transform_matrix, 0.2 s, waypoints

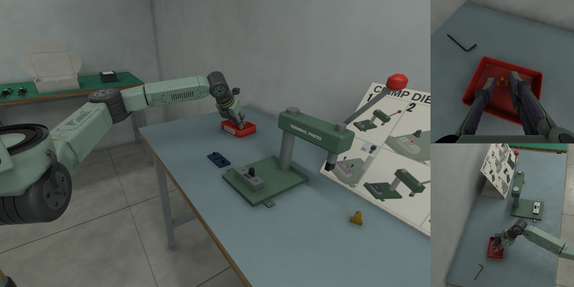R 963 54 39, 61 5 -79, 7 -100 0, 30. Base. Camera 211 -467 416, 67 58 -47, 65 -76 -1
matrix: 0.786 0.075 0.614 0.963 0.059 -0.997 0.046 0.054 0.615 0.001 -0.788 0.039; gripper: 0.030
base: 0.000 0.000 0.000

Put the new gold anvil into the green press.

matrix: 0.786 0.075 0.613 0.963 0.059 -0.997 0.045 0.054 0.615 0.001 -0.788 0.052
